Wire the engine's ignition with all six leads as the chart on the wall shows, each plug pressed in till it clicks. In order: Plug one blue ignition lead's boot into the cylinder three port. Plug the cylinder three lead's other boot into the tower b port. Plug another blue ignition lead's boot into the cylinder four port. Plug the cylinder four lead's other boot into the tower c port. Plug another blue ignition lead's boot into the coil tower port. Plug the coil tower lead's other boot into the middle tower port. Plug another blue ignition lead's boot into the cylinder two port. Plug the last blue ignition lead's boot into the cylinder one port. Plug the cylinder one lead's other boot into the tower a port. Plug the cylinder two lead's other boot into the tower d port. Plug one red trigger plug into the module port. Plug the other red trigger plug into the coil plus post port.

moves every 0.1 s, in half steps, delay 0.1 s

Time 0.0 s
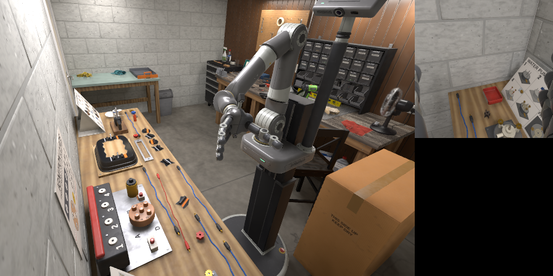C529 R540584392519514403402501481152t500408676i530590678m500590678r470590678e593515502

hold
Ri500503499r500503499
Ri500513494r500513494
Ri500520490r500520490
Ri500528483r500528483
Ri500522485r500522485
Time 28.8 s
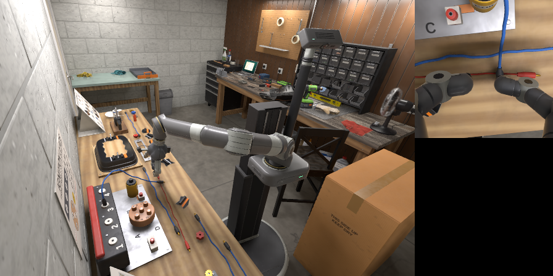C529 R443685482485599495461499592024t500475658i530625657m500522660r470625657e538607435

R510560545516484469500
R507562533516486473500
R505560522513488476500
R504542512510490484500
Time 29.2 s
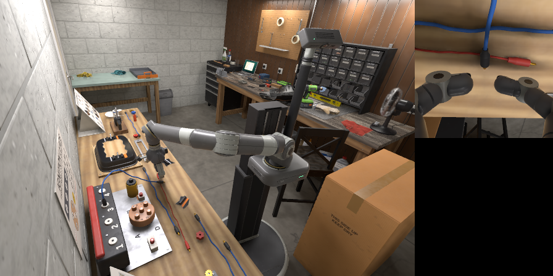C529 R446698492508600506450499587024t500475658i530625657m500522660r470625657e528615444

hold
R502502500
hold
R500500500t500499500m500501500
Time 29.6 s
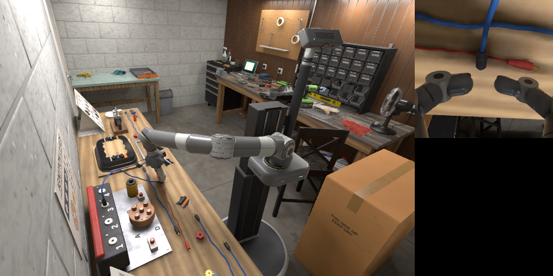C529 R447703493514598510446499584024t500475658i530625657m500522660r470625657e526620446

R500514500t500498500m500502500
R502538500498502500500
R504548499e495530495
R502542500
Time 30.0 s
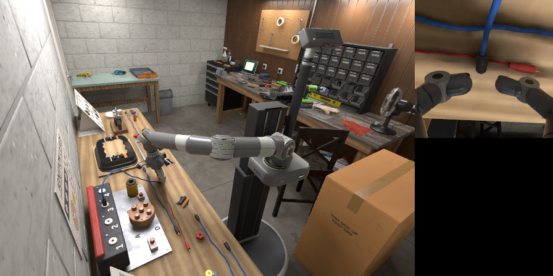C529 R447709493515598509447500585027t500474658i530625657m500524660r470625657e525623445

R502530498
R502524500
R500514500
hold
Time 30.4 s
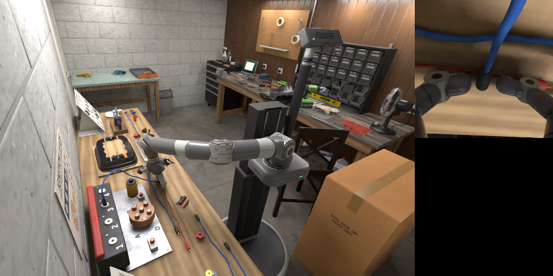C529 R447715493515598509447500585027t500473658i530625657m500524660r470625657e525626445

R500500500
hold
Rm500501500
Rt500502500m500499500
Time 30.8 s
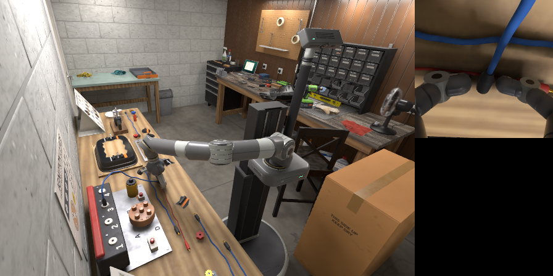C529 R447716493514599509447500585027t500474658i530625657m500524660r470625657e525627445

Rt500506500m500495500
hold
Rm500495500
Rt500503500m500495500
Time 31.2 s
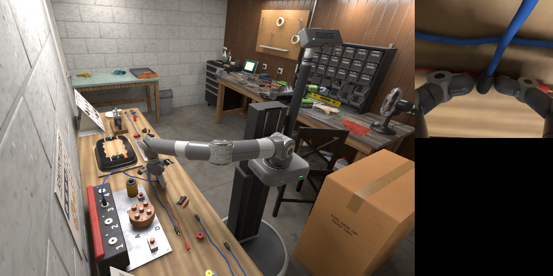C529 R447716493514599509447499585020t500477658i530625657m500521660r470625657e525627445

Rt500503500m500495500
Rm500495500
Rt500503498m500494497
Rt500510494i500496503m500482490r500496503
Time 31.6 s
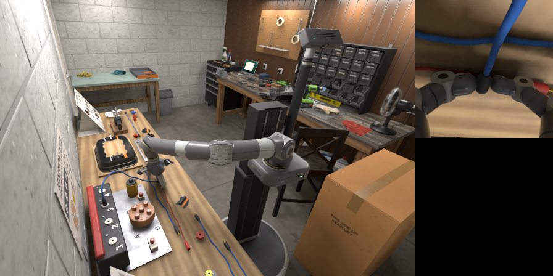C529 R447715493514599509447499585014t500480659i530625657m500517661r470625657e525626445

Rt500517489i500493506m500473482r500493506
Rt500518489i500492506m500472481r500492506
Ri500492506r500492506
Ri500492506r500492506
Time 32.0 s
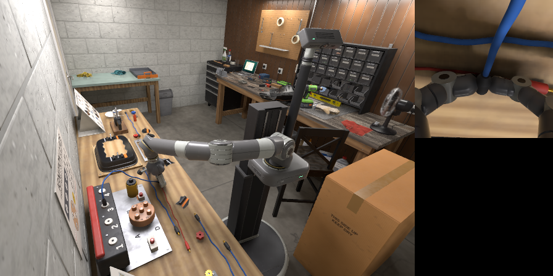C529 R447715493514599510447499585010t500481657i530620661m500515659r470619662e525627445

Ri500492506r500492505
Rt500518490i500492506m500472482r500492505
Rr500492505
Ri500492505r500492505
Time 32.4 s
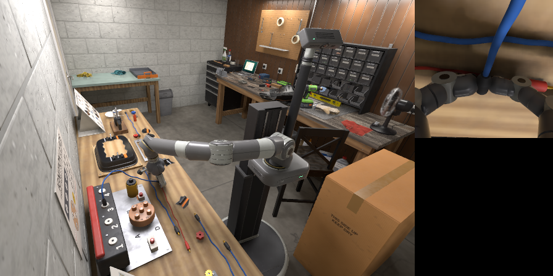C529 R447715493514599510447499585010t500482657i530616664m500515659r470608669e525626444

R502490498496502503500i500492505r500492505
R501472494491504507500
R500452486488506514500i500492505r500496502
R499436480489508520500i500492505
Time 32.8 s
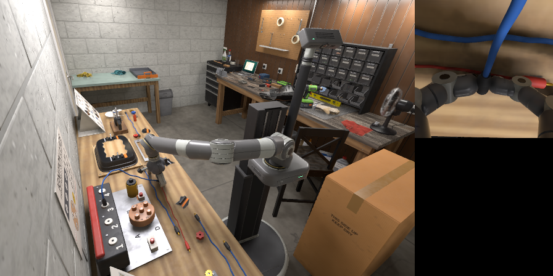C529 R447713492511599507449499586010t500482657i530609669m500515659r470600675e526623444

R499430468487508524500i500492505e540446468
R498428456486510528500i500492504r500498500
R494434446486510530500
R495440438486510530500i500496502r500498501
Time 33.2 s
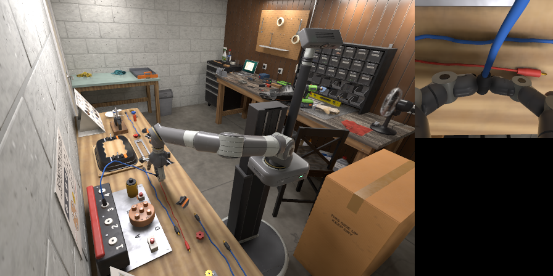C529 R446696484489599496456499590010t500482657i530599675m500515659r470596676e538608435

R494448430486510530500i500497501
R491454424488510532500e569482446
R491460421489512534500e570496442
R488464417489510534500e573504443
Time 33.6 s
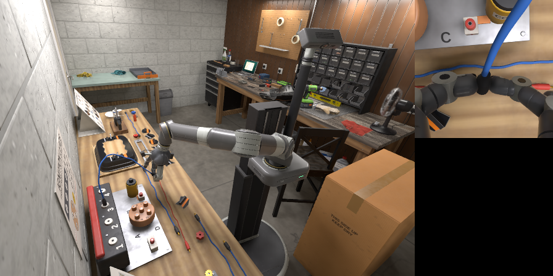C529 R444686470468594489462498592010t500482657i530595676m500515659r470595676e549604426

R486468415491510534500
R486474415491510534500
R482482414493510533500
R478492414493510533500e563558447
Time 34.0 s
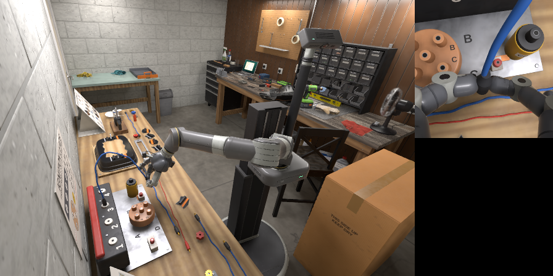C529 R440678451445582486470496595010t500482657i530595676m500515659r470595676e564606414

R470506419493508535500e552578450
R466522430495508535500e542594456
R464534448494508531500
R467542466496506527500
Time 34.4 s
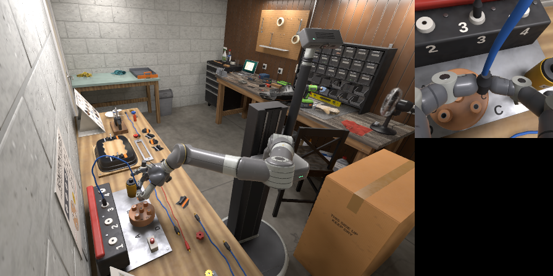C529 R433679434425565487478494597010t500482657i530595676m500515659r470595676e575621404

R475534483499504518500
R489516493499502508500
hold
hold
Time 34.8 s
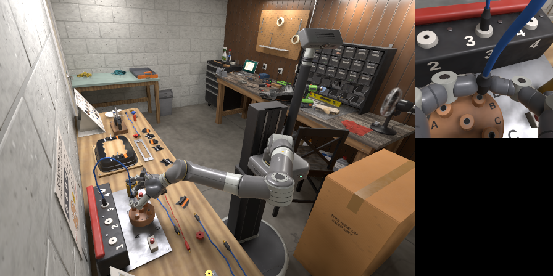C529 R428684429417555489482494598010t500482657i530595676m500515659r470595677e577635401

hold
hold
hold
hold
R502514500
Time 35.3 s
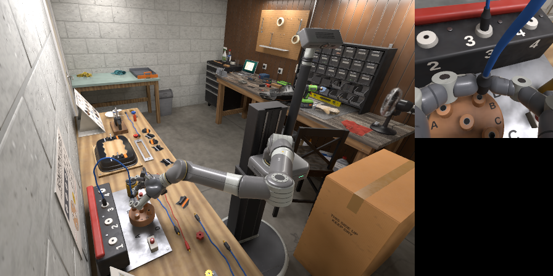C529 R428685429417554489482494598010t500482657i530595676m500515659r470595676e577635401

R502526500
R500524500500498502500
R500516500
R500512502
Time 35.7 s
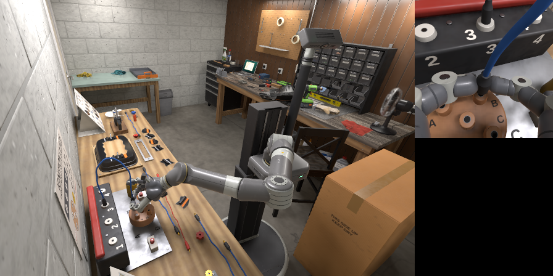C529 R428689429417554488482494598010t500482657i530595676m500515659r470595677e577639401

R500512500
R500514500
R500516500
R500522500
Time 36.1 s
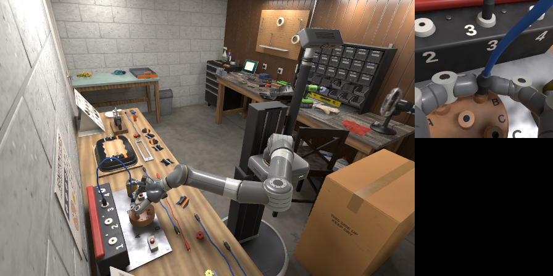C529 R428691429417554488482494598010t500482657i530595676m500515659r470595676e577641401

R500526500
R500530500
R500532500
R500526500
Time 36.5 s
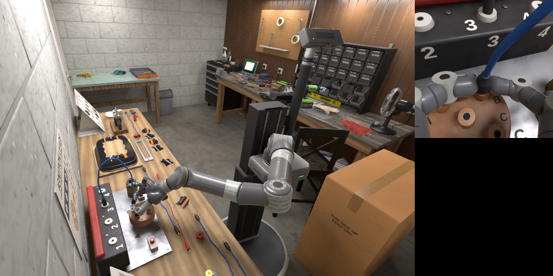C529 R428694429416553488482494598010t500482657i530595676m500515659r470595676e577643401

hold
hold
hold
R500514502t500509495m500484492
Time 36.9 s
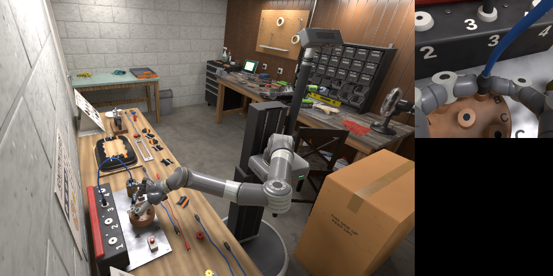C529 R428694429416553488482494598010t500482657i530595676m500515659r470595676e577643401

R500504502t500500501m500499500
R500502500t500499500m500501500
R500502500t500498500m500502500
Rt500496499m500502499
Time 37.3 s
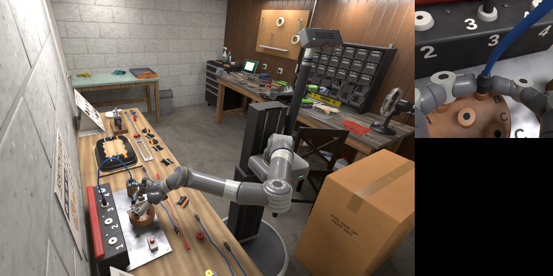C529 R428694429417554488482494598013t500480658i530595676m500517660r470595676e577642401

Rt500495500i500509496m500504500r500508496
Rt500495500i500517491m500505500r500517491
R504498501t500498501i500517490m500504501r500518489
R519494503i500516489r500515490
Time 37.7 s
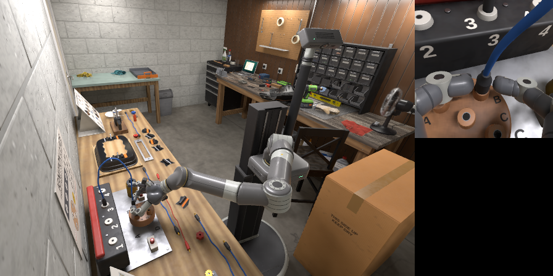C529 R428694429417554488482494598022t500476657i530606671m500521659r470606671e577643401

R535486507500498498500i500514489r500512491
R549476507503488492500i500511492r500511491
R554470509506476485500i500507495e506448501
R556470510507470481500i500503497r500504496e495438507
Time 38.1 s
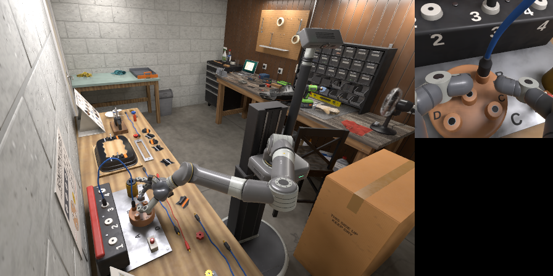C529 R437690430420557484475493597024t500475658i530623658m500522660r470621660e581639400

R556472510509468479500
R555474506509466479500i500501499
R553476507511466480500i500503497r500501499
R551480507513468480500i500503497
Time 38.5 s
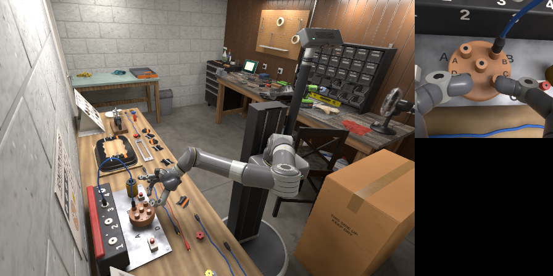C529 R451684432436570469449491586024t500476658i530621660m500522660r470624657e579621403

R551484505513468480500i500504496
R551486503514468482500i500503497
R549488503516468484500i500503497
R549490503518466483500
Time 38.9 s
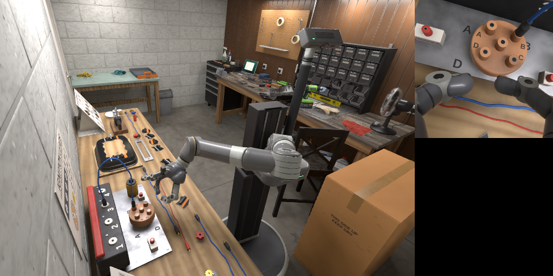C529 R463681432453581465430490570024t500476658i530620661m500522660r470624657e579607407

R549492501518466485500e499458520
R547494501518468485500i500503497e504466516
R547498501518468487500i500503497e508470513
R547500501521468489500i500506494
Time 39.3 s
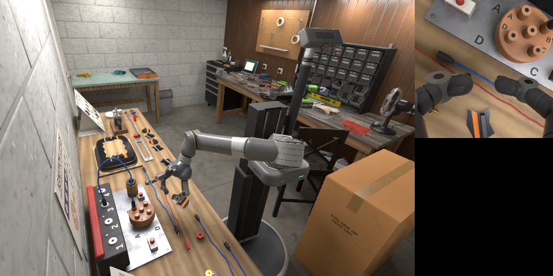C529 R472680432468588466416489553024t500476658i530618663m500522660r470625657e580601410

R546502499521468491500
R546506499521468491500
R546510499521468493500
R542512498522468495500
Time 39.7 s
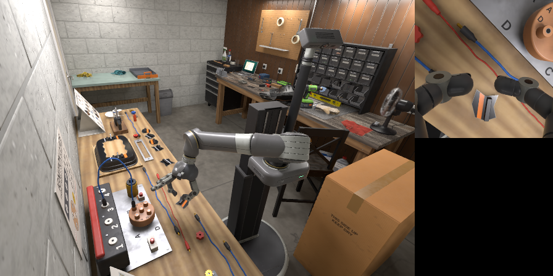C529 R483682433480595474405488529024t500476658i530619662m500522660r470625657e584596412

R542516498522468497500
R540518498522468497500
R538522499522468499500e534514485
R534526499522470501500
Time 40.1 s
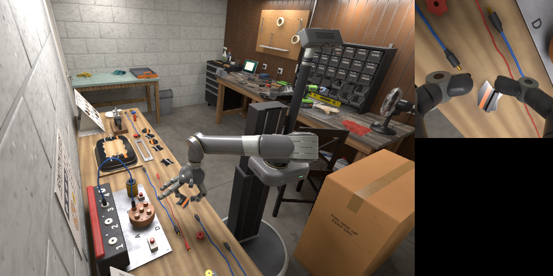C529 R493686433487598487401487500024t500476658i530619662m500522660r470625657e593596410

R532530497523470503500
R528534498523468505500
R526540498521470505500
R522550499521470507500
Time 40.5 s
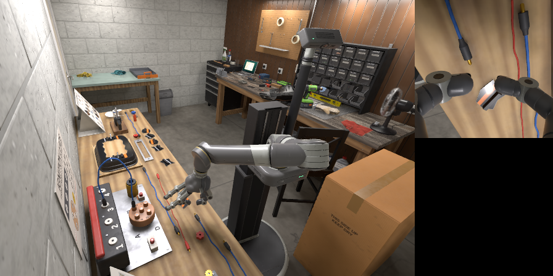C529 R500694432486599500404486474024t500476658i530619662m500522660r470625657e601601406

R518554499521470509500
R516556500518472510500e538548481
R510552499515474508500e534548481
R506534499509486505500e519530489
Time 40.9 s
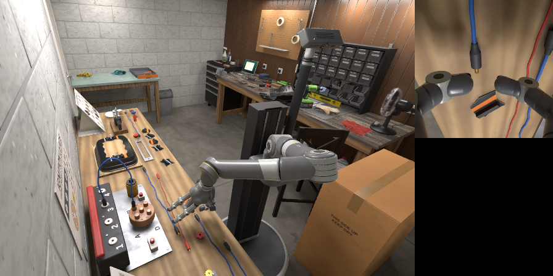C529 R503705432479597509412486454024t500476658i530619662m500522660r470625657e608608403

R502510500502496502500
R500500502
hold
R500502498t500498500m500502500
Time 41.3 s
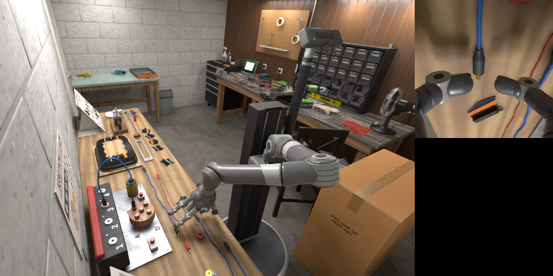C529 R503707433478597511414486450024t500476658i530619662m500522660r470625657e610611401

R500512498500500502500
R498524500
R500530500
R498532500
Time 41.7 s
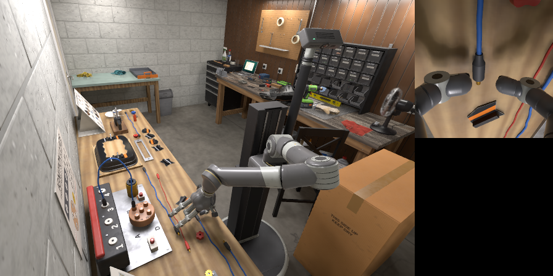C529 R503712432477597511414485450027t500474658i530619662m500524660r470625657e609614401

R500528500502500502500
R500520500
R502512500
Ri500505495
